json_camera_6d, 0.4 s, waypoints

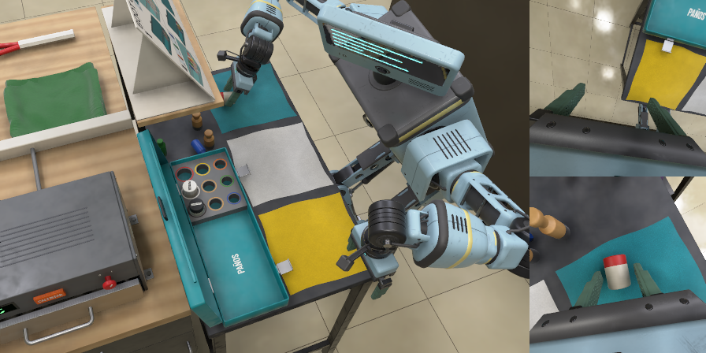R -116 -261 1673, -47 53 70, -12 -83 55, 56. L 218 205 1140, -5 56 83, -35 -79 51, 110. Base. Camera 1278, 5 -56 -83
{"right": {"position": [-0.116, -0.261, 1.673], "rotation": [-0.874, -0.171, -0.454, -0.122, -0.829, 0.546], "gripper": 0.056}, "left": {"position": [0.218, 0.205, 1.140], "rotation": [-0.936, 0.267, -0.231, -0.350, -0.786, 0.510], "gripper": 0.110}, "base": [0.000, 0.000, 0.000]}

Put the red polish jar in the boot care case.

{"right": {"position": [-0.127, -0.260, 1.671], "rotation": [-0.992, 0.065, -0.111, -0.115, -0.834, 0.540], "gripper": 0.056}, "left": {"position": [0.218, 0.205, 1.140], "rotation": [-0.936, 0.267, -0.231, -0.350, -0.786, 0.510], "gripper": 0.110}, "base": [0.000, 0.000, 0.000]}
